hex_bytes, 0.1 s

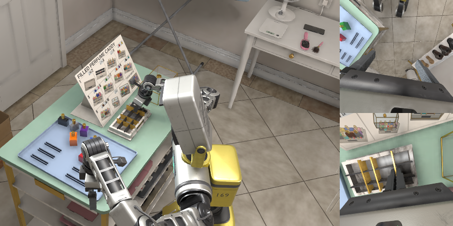R -7 1390 1471, -25 96 11, 43 1 90, 3. L -116 1099 761, 0 100 0, 4 0 -100, 110. Base. Camera 2207, 8 69 72, 99 -12 0

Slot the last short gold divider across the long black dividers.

7F4803818800800800FF9800800800800800800000800800800
